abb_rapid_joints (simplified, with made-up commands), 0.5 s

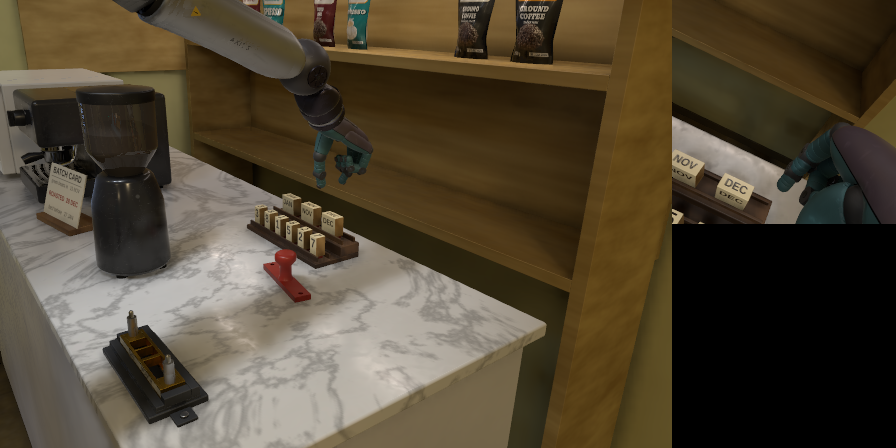R joints -23 63 -18 52 35 29 0, 781 237 158, -1 28 -96, 100 1 -1, 18, tips 15 24 125, 15 69 125, 6 43 75, -10 41 67, -21 39 60. Torso joints 923. Base. Camera 219 -508 414, 57 75 -34, 80 -60 2
MoveAbsJ [-22.8,62.8,-18.1,52.2,35.4,29.4,-0.1], v10, fine, tool0;
g_MoveTo 17.6;
Set_thumb [15.2,23.7,124.6];
Set_index [15.1,69.3,125.5];
Set_middle [6.4,43.4,74.5];
Set_ring [-9.7,40.5,66.6];
Set_little [-21.4,38.8,60.1];
Set_torso [923.3];
Set_base [0.0,0.0,0.0];

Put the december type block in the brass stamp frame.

MoveAbsJ [-23.2,77.1,-20.6,33.0,34.2,32.5,8.7], v200, fine, tool0;
Set_thumb [15.3,24.2,125.0];
Set_index [14.8,69.3,125.6];
Set_middle [6.3,43.4,74.6];
Set_little [-21.3,38.8,60.2];
Set_base [-0.1,0.2,0.0];
